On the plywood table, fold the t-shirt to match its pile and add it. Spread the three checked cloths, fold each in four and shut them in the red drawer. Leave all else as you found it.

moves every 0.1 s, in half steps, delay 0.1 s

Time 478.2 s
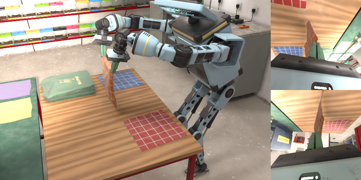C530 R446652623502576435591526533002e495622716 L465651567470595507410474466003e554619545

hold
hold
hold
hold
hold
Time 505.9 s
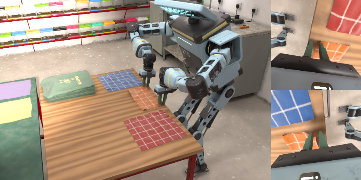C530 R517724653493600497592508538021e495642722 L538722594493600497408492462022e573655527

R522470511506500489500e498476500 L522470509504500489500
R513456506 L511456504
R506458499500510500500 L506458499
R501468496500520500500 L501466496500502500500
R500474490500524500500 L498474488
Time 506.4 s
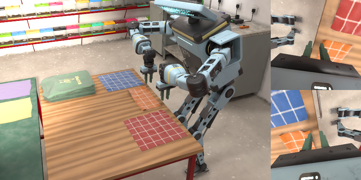C530 R521715654500600500594500533025e495636723 L543714596500600500408499462026e573650525

R499474484500526500500 L499476484
R500476478500526500503 L501476480
R500478476500526498500 L500478476
R499478472500526500500 L499480472500502500500
R501480467500524500500 L499482470500502500503
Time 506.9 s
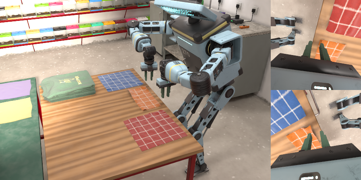C530 R521708649500600500600500509028e494634718 L543707590499600500407499463026e578646521

R500482465498524500500e498488464 L499484468
R502484465500526500500 L498484466500502500500
R500486464500526500500 L500484465
R502488463500524500500 L498486466
R500492464498524500500 L498490466
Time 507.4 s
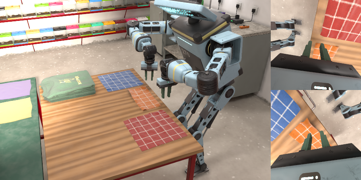C530 R521704639500600500599500485028e494632708 L542703581499600500407499464029e585643516

R500494464498526498500 L498490466500502498500
R502496463500526498500 L497490468e522484488
R502498465500526500503 L495490470
R501500467500524500500 L497492470
R501500467500524500500 L497494472
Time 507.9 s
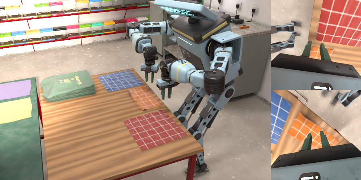C530 R521703629500600500592500462031e494633699 L541700573500600500406500465029e591640513

R500500465500526500500 L495492470
R502500463498526500500 L493492471
R502502463498524500500 L493492471
R500502464500524500500 L495492470
R502502463500526500500 L493494469
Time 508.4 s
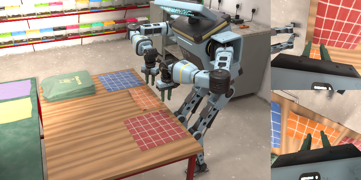C530 R521703619500600500581500441031e496635690 L540698565500600500406500465029e596638511

R502502461500526500500e508498464 L492494467
R502504461500526500500 L491494469
R502504461498524500500 L491494469
R501506459498524500500 L491496469
R501508459500526500500 L490498467
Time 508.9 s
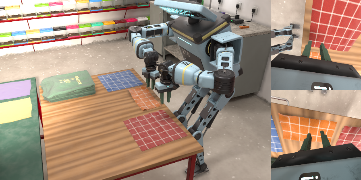C530 R521704610500600500566500425031e498635682 L538696557500600500406500465029e599638510

R501508459500526500500 L490498467
R501508457500524500503 L490496467
R501510459498524500500 L491496469
R502512463498522500500 L491498471e506494499
R501510469500516500500 L492500479e502492500
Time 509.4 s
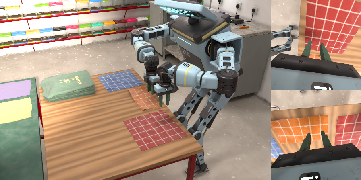C530 R522706598500600500545500411034e503639671 L535695547500600500406500465029e602637509

R503506479500512500500 L493500485
R502504489
hold
hold
hold
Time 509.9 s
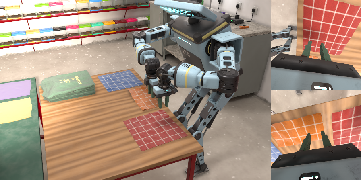C530 R522707594500600500538500408034e504639668 L534695545500600500406500465029e602636509

R499506496
R501510492502500502500
R502518488504500501500
R503524483504500501500
R503528483505500503500
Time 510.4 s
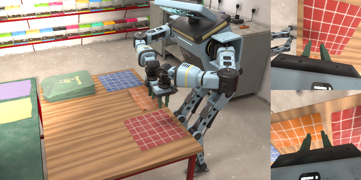C530 R522711591500600503538503408034e507642664 L534695545500600500406500465029e602636509

R501528484505500503500
R500528488504500501500e516508477
R501528492504500501500
R501530494
R500530498502500502500
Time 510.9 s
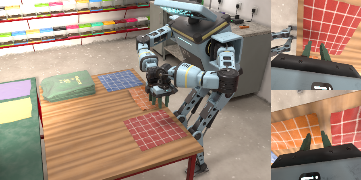C530 R522719588498600506538507408034e511645658 L534695545500600500406500465029e602637509

R500530500
R500528500
R500524500
R500518500
hold
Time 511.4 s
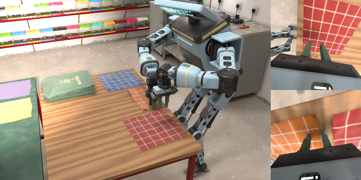C530 R522726588497600507538508408034e513649657 L534695545500600500406500465029e602637509

hold
hold
R498504502502500502496
R497504505502500502491
R495504507504500501500
R495504509504500501490
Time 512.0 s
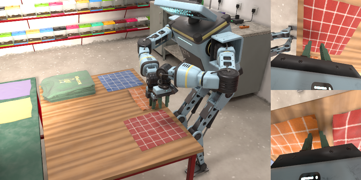C530 R522726588497600508538508408026e513649657 L534695545500600500406500465029e602637509

R494504511505500503490
R495504509507500503497
R495504509509500503500
R495504509507500503495
R494504511507500503500
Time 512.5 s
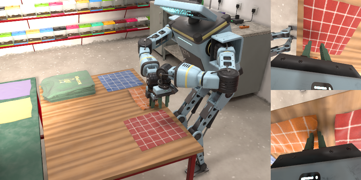C530 R522726590495599512538513409010e514649656 L534695545500600500406500465029e602637509

R495504509505500503496
R495504509
R497508509
hold
hold
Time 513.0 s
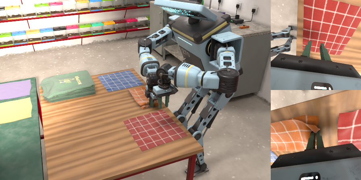C530 R521725591494599514538516409006e513648656 L534695545500600500406500465029e602637509

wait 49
R499500504498500498500
R497492509495500497500
R496482511493500497500
R496470513491500495500e475478531
R494464515491500495495e473472533
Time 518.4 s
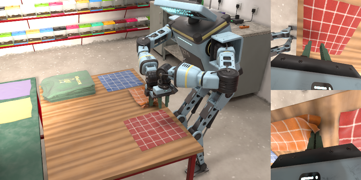C530 R520723593495599511538512408003e511647660 L534695545500600500406500465029e602637509

R491462520493500497500
R492466524
R490464526
R488468528500500500500
R487468529
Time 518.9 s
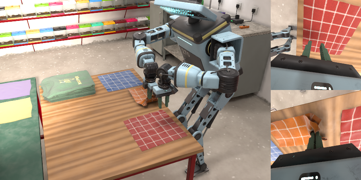C530 R518714598497600507538507408003e504641668 L534695545500600500406500465029e602636509

R489472530
R487476533498500498500
R487478533493500497500
R487478533491500495500
R486480535491500495500
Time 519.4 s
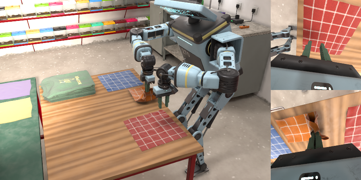C530 R515705608499600503538503408002e498636682 L534695545500600500406500465029e602636509

R484482535491500495500e483488556
R484486535491500495500e485488557
R486490537489500496500
R486496535487500494500
R486504535487500494500
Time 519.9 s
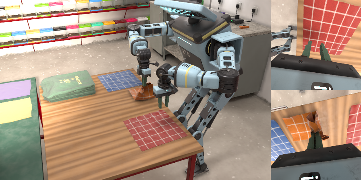C530 R511701617503600493538493408002e494635698 L534695545500600500406500465029e602636509

R486510535485500492500
R486514535483500493500
R486516535483500493500
R487516533485500494500
R491510520491500495500
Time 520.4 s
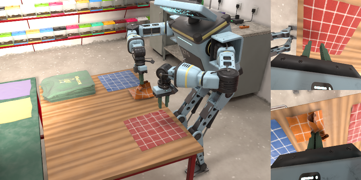C530 R507704627509597478537477410002e495641716 L534695545500600500406500465029e602636509

R497504507
hold
hold
hold
L500500500
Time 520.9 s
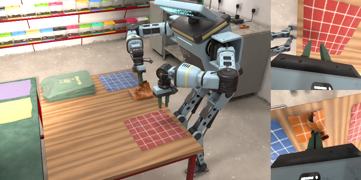C530 R506705629510597476537474411002e495641718 L534695545500600500406500465029e602636509

hold
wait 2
R494508513491500497500
R488516526485500494500
R487522531483500493500
R488524528482500491500
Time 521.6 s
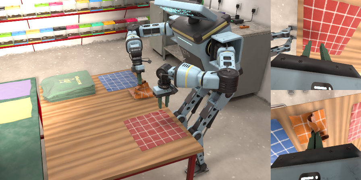C530 R504708633513594468536465413002e497645727 L534695545500600500406500465029e602636509

R490526526480500491500e517516556
R490528526481500493500e519516552
R490530526483500493500e520520545
R488530524485500494500e521524539
R489530522487500494500
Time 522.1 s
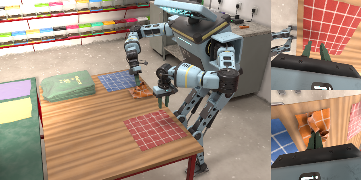C530 R502716640519586453533449421002e502650740 L534695545500600500406500465029e602636509

R491528522489500496500
R494522515491500497500
R496514511493500497500
R499508504
hold
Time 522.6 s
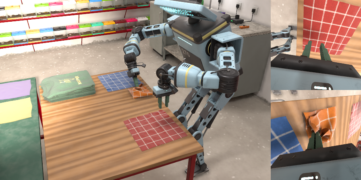C530 R500721644522582447531442424002e505653745 L534695545500600500406500465029e602636509

R500500500
hold
R500500500502500500516
R500496502
R498492502502500502500
R498494502502500502500
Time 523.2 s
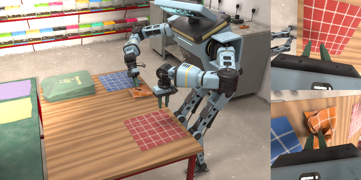C530 R500721644522582448531443424018e505653745 L534695545500600500406500465029e602636509

hold
hold
hold
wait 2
R500502502504500501500
R498502502511500504503
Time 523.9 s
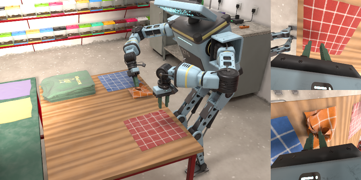C530 R500720644521584449532445423018e505653744 L534695545500600500406500465029e602636509

R496502503515500508500
R497502505520500509500
R499506506524500510500
R497506509528500512500
R495506509528500512500
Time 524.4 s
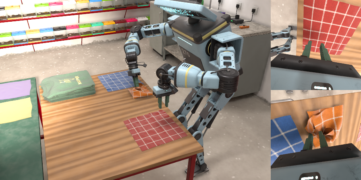C530 R500722646514594467536465414021e501650738 L534695545500600500406500465029e602636509

R494504511526500512500e484480462
R492506513526502512500
R492506515526502512500
R493504519526500510500
R490498524522500509503
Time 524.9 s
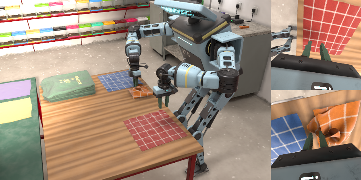C530 R498723650504600491538491408021e497646729 L534695545500600500406500465029e602636509

R489492522515500508500
R495486519511500504503
R496478513
R497472507
R500470502
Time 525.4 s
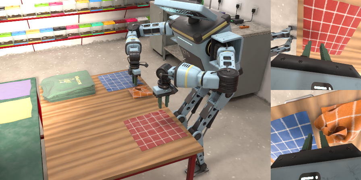C530 R496718654500600500538500407025e497642729 L534695545500600500406500465029e602636509

R500470500
R499472496
R499474494e497480494
R501474492
R500474490
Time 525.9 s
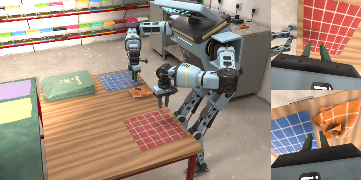C530 R496710653500600500538500407025e497638728 L534695545500600500406500465029e602636509

R502474486
R499474484
R501478482
R501480482
R501484484
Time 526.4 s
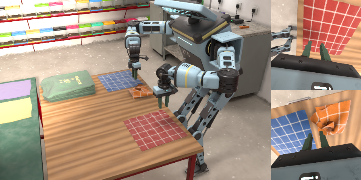C530 R496704649500600500538500407025e496635725 L534695545500600500406500465029e602636509

R500488488
hold
hold
hold
R505502491500500500503
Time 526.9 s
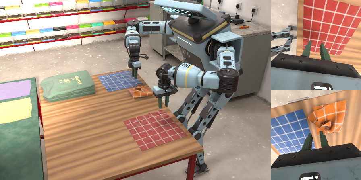C530 R496702647500600500538500407025e495635723 L534695545500600500406500465029e602636509

R511506480500500500507
R515512471
R517518467500500500504
R517522469
R517526471
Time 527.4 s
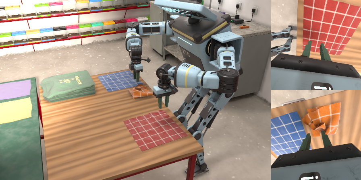C530 R500706640500600500538500407036e494638716 L534695545500600500406500465029e602636509

R516530473e499512468
R514536477e499514472
R508540488
R503540495
R500532500
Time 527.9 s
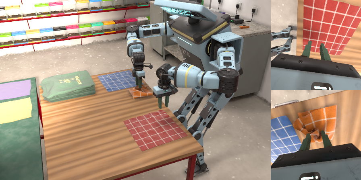C530 R503715635500600500538500407036e494641710 L534695545500600500406500465029e602637509

R500524500
R500512500
hold
R500500500
hold
R500500500500500500490
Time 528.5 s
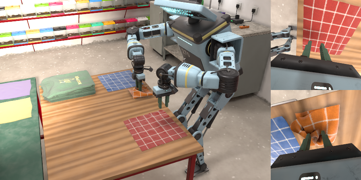C530 R503719635500600500538500407036e495644709 L534695545500600500406500465029e602637509

R500502502
R498502502500500500490
R497502505500500500490
R497500505500500500490
R499500504500500500492
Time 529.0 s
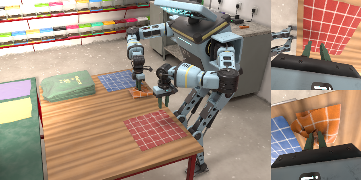C530 R502720636500600500538500407012e495644710 L534695545500600500406500465029e602637509

R499500504
hold
hold
R500500500500500500495
hold
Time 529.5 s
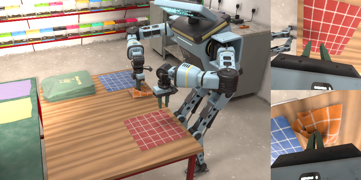C530 R502720636500600500538500407002e495644711 L534695545500600500406500465029e602637509

R500500502
hold
hold
hold
R498496500500494500500
R498492500502488500500
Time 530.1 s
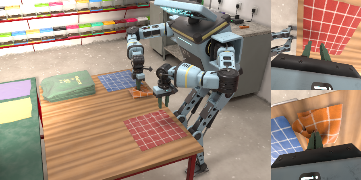C530 R502719637500600500538500408002e495644711 L534695545500600500406500465029e602637509

R496486501502484498500
R496482501501478496500
R492482501501474496500
R492482501501474496500
R492486501501472496500e498484500
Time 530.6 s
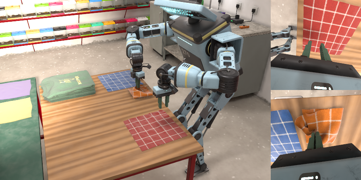C530 R501715637503600501555499417002e494642711 L534695545500600500406500465029e602637509

R492490503501472496500
R492494501501472496500
R490496502499472494500
R490498504499472494500
R488498504499474494500
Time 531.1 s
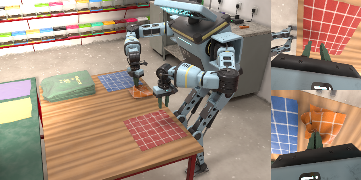C530 R498713638507600502575496434002e494640712 L534695545500600500406500465029e602637509

R488498504501474494500
R488498504501472492500
R488498502499472492500
R488498504499472494500
R487500504501474494500
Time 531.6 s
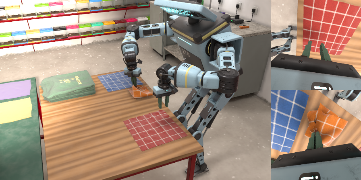C530 R495713639513599504589490456002e494641711 L534695545500600500406500465029e602637509

R487500504501474494500
R488500504499474492500e501498494
R488500504498474490500e501498496
R488502504498474488500e501502494
R488506504498474488500
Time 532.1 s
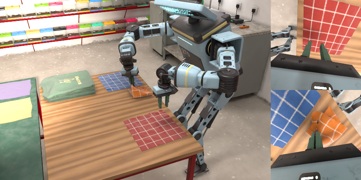C530 R492713640519598507596482479002e494641710 L534695545500600500406500465029e602636509

R486504502496474490500
R487506504496474490500
R488506504498474488500
R488508504498474488500
R488510502498474488500
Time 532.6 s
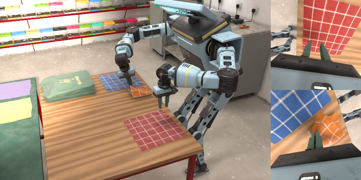C530 R488714641528596511596472503002e495644707 L534695545500600500406500465029e602636509

R488510504498476488500
R490510504498476486500
R492512503497478484500
R492514503497480484500
R492514503497482484500
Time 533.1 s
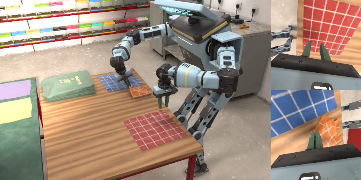C530 R486717642536592515589461523002e495647702 L534695545500600500406500465029e602636509

R496512501498486488500
R498510500499490492500
hold
R498500502500498498500
hold
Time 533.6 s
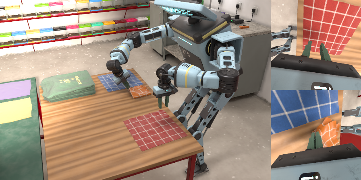C530 R485720642543588518582453534002e496650698 L534695545500600500406500465029e602636509

R500500500
hold
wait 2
R500506498
R499510494
hold
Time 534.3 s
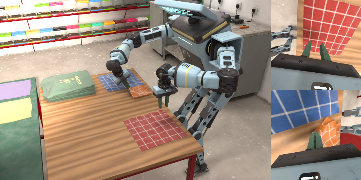C530 R485720642544588518581453534002e497651697 L534695545500600500406500465029e602636509

hold
hold
R498500500500500500513
R498498498
hold
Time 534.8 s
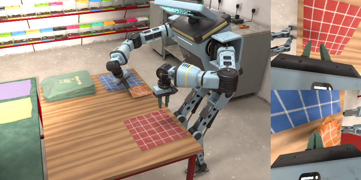C530 R484721642544588518582453534010e497651697 L534695545500600500406500465029e602636509

hold
hold
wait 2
R498502498499500504503
R496502499496500511504
R493502497494500515500e494484523
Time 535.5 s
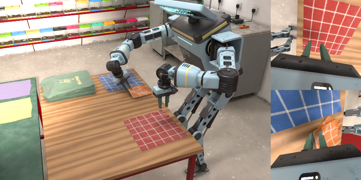C530 R484721641540590516583457534019e496650698 L534695545500600500406500465029e602636509

R489502498491500520500
R487502496490500524500
R485500494488500526500
R483502495488500526500
R481502495490500524505
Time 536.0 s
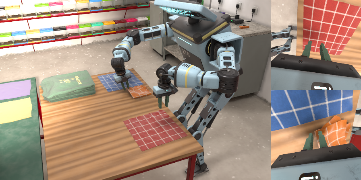C530 R480721640519598508590479538019e495647706 L534695545500600500406500465029e602637509

R483498495490502524500
R486492498491504522506
R488478504493504517500
R489464510494506513504
R496462513497510509500e498472527
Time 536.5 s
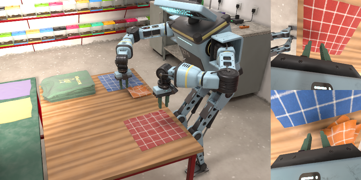C530 R476717640501600500594499535034e494643713 L534695545500600500406500465029e602637509

R509468517500512502504e500474522
R519472519500512500500
R526472522500514500504
R530478523500514500500
R533482525500512498503
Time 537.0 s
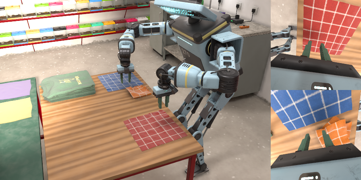C530 R481710645499600500597501525042e495639718 L534695545500600500406500465029e602636509

R532490523500512498500
R532496521500514500500
R532500521500516500500
R532500521500516500504
R532502521500516500500
